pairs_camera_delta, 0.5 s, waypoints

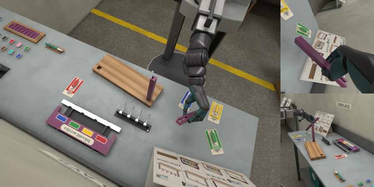R 196 93 668, -49 78 40, 73 61 -30, 17, tips 16 32 122, 20 65 123, 4 63 123, -13 61 120, -28 61 108. Base. Camera 820, 5 -46 -89

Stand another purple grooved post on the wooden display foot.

position x=-110 y=-56 z=-26 rotation rx=-11.4 ry=-3.9 rz=+14.2 grip=-15 thumb thumb_x=-2 thumb_y=+19 thumb_z=-8 index index_x=+1 index_y=-12 index_z=-3 middle middle_x=+0 middle_y=-6 middle_z=-2 ring ring_x=+0 ring_y=-3 ring_z=-1 little little_x=+0 little_y=+0 little_z=+0 | base forward=+0 left=+0 turn_left=+0.0
